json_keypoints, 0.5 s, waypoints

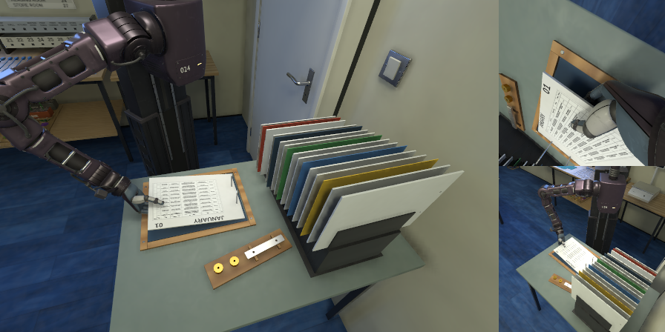R 250 -309 47, 82 58 -7, 4 -17 -98, 10, tips 13 29 104, 18 52 106, 4 51 106, -11 48 103, -23 48 92. Base. Camera 703 -518 660, -39 61 -70, 81 59 6
{"arm": {"points": [152.5, -378.4, 55.6, 249.7, -306.7, 62.4, 250.9, -312.0, 32.6], "thumb": [12.5, 28.8, 104.1], "index": [17.5, 52.4, 105.6], "middle": [3.8, 51.1, 105.6], "ring": [-10.9, 48.2, 102.6], "little": [-23.4, 47.8, 92.1]}, "base": [0.0, 0.0, 0.000]}

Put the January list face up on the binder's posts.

{"arm": {"points": [119.8, -421.2, 68.2, 216.6, -350.2, 53.5, 213.8, -358.9, 24.5], "thumb": [12.6, 28.3, 104.1], "index": [17.5, 52.1, 105.4], "middle": [3.9, 51.2, 105.6], "ring": [-10.8, 48.1, 102.4], "little": [-23.4, 48.1, 92.2]}, "base": [0.0, 0.1, 0.000]}
